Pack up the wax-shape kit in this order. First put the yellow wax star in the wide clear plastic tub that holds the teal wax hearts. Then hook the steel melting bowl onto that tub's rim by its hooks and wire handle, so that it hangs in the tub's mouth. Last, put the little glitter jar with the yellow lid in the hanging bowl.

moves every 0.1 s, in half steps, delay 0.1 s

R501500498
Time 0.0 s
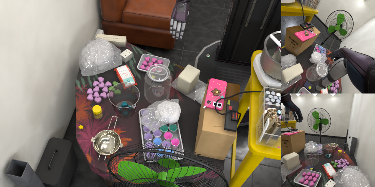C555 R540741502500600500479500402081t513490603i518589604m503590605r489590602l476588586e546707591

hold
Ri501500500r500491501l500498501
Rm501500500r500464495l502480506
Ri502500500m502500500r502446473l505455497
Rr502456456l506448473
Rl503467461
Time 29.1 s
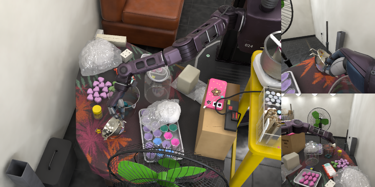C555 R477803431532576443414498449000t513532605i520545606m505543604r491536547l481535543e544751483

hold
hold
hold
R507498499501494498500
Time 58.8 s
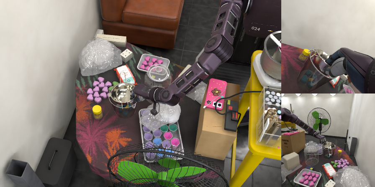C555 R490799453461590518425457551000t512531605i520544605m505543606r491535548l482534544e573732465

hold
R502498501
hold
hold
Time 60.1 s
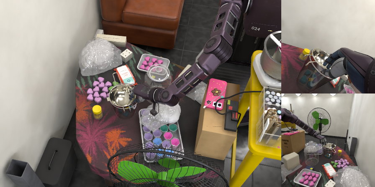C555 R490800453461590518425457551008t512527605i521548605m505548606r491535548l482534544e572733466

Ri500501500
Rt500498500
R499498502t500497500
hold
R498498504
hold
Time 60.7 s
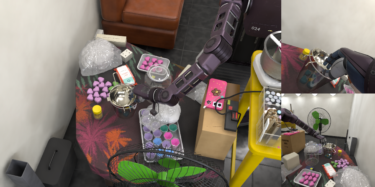C555 R490800453461590518425457551010t512526604i521549605m505548606r491535548l482534544e572733466

R499494502
R499484502
R501472503
R502466501t500503500i500501500m500502499r500500501l500500501
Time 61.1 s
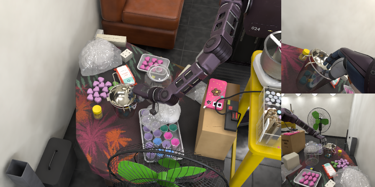C555 R489798453461590518425457551011t512525604i521549605m505548606r491535548l482534544e572731466

R502456501t500504500
R497438501499496497500i499501500r500499505l500499504
R494418504495488491500t500490500i499513500m500514500r500500504
R486400507492478485500t500477500i500524500m500524500r500499503l500500503
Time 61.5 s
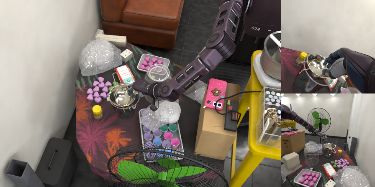C555 R489788453462591516424459550010t512528604i520550605m505550605r491535551l482534546e574721466

R488414507493478486500t500475500i500525500m501525500r500500502l500500501
R493452506494488493500l500500501
Rr500500502l500500501
R500498500500500500500
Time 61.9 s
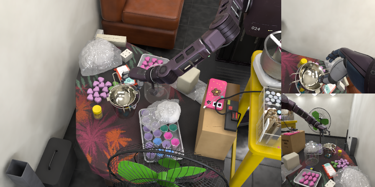C555 R487775454467594508416467542060t512503605i520576606m505576606r491534554l481533548e574708469

R502498501i500501500
Rl501500501
R504504502
R513526501498498495500r500499501
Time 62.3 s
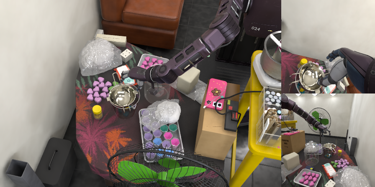C555 R487775454467594508416467542063t512501604i520577606m506577605r491534555l482534549e574708469

R522554504498498490500l500499500
R528568506498496486500
R528572506498496486500l500499500
R526570506495496487500
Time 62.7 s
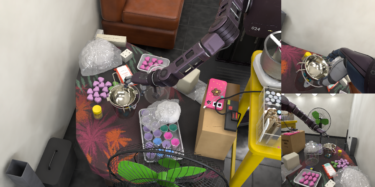C555 R492788455475597506412475540063t512501604i520577606m506577605r491533556l482533550e573712468

R524568505497498488500
R518556504
R510544502500500496500e487522500
R508530502e491516500
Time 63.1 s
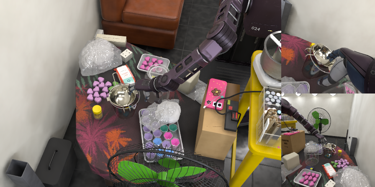C555 R496799455480598505410480540063t512501604i520577606m506577605r491533556l482532550e573717467

R507518503498500499500e498510499
R512508503e508504497
R512500503e508500497
R512498503e512498497
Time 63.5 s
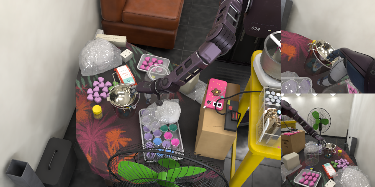C555 R497803455481598504410481540064t512501604i520577606m506577605r491533556l482532550e573719467

R512498503
R512498503
R512498503
hold
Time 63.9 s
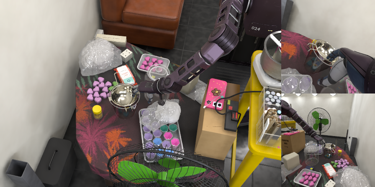C555 R499803456481598504410481540064t512501604i520577606m506577605r491533556l482532550e575719466

hold
hold
R494482499
R486464498
R481438498500496500500
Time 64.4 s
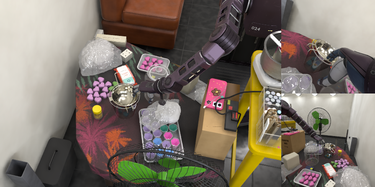C555 R499801456481598504410481540064t512501604i520577606m506577605r491533556l482532550e574716467

R479418497500490500500
R476402495500486500500
R475404497500484500500
R483434499
